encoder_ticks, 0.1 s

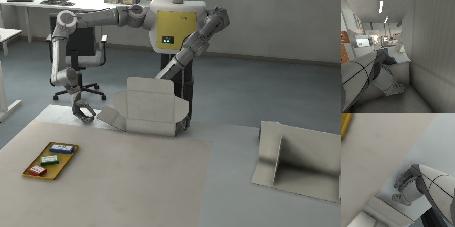R joints 59 79 -102 82 -40 38 -104, 570 -383 37, 14 88 -46, 3 -47 -88, 16, tips 16 35 134, 25 67 136, 6 67 135, -11 67 132. L joints 91 2 -122 71 -120 98 3, 631 55 31, 62 20 -76, -17 -91 -39, 40, tips 14 -25 134, 25 -81 135, 7 -81 135, -11 -82 131. Torso joints 845. Base. Camera 2406 126 975, -90 -6 -44, -8 100 3
2724,2944,882,2980,1593,2475,863,16,16,35,134,25,67,136,6,67,135,-11,67,132,3078,2073,659,2857,681,3162,2084,40,14,-25,134,25,-81,135,7,-81,135,-11,-82,131,845,0,0,2048

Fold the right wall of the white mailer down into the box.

2691,2935,904,2965,1630,2481,819,23,16,35,134,25,67,135,6,82,137,-11,67,132,3064,2054,647,2833,667,3175,2108,45,14,-20,134,25,-81,135,6,-81,135,-11,-81,131,845,0,0,2048
